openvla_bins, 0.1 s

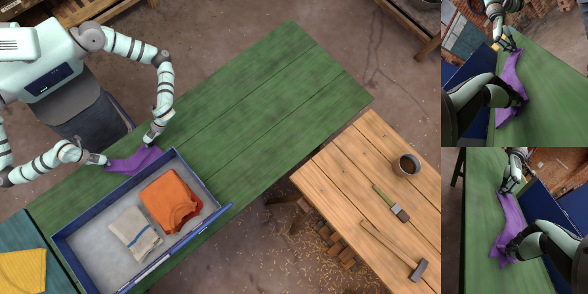R -500 72 1483, 5 32 95, 99 12 -9, 0, tips 12 32 105, 17 41 105, 3 39 106. L -318 -16 1530, -9 39 92, 63 -70 35, 0, tips 11 -39 104, 18 -40 105, 4 -39 105. Base. Camera 1470, 2 -31 -95

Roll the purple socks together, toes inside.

128 128 128 128 128 128 0 128 128 128 128 128 128 128 128 128 127 129 128 128 128 128 0 128 128 128 128 128 128 128 128 128 128 128 128
